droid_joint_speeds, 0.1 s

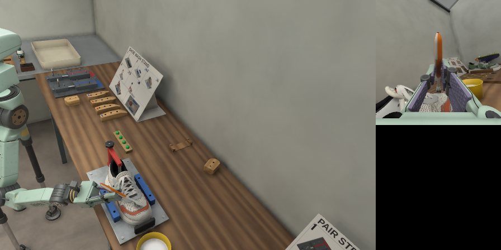R joints 93 25 -77 120 -128 8 -6, 795 -175 149, 91 4 42, 15 -96 -23, 12. Torso joints 603. Base. Camera 1090 -679 916, -13 78 -61, 96 25 13

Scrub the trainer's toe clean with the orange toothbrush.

[-0.25, 0.16, 0.23, -0.17, 0.07, -0.05, 0.05, 1.00, 0.000, 0.000, 0.000, 0.00]
